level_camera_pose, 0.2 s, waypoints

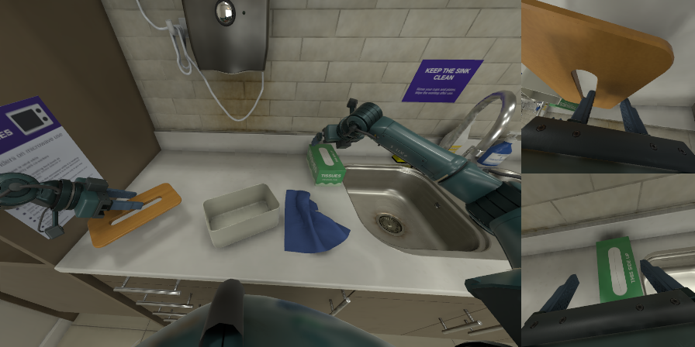R 258 327 568, -2 72 69, 100 -1 4, 110. L -365 382 333, 49 71 51, -72 0 69, 46. Base. Head -9 40. Camera 495, 0 64 76, 100 0 0
R564582392498572569600499504110 L409595333549571551428500569046 B500500500 E500500

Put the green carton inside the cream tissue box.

R566587396501572569600498500110 L409595333549571551428501569038 E501500
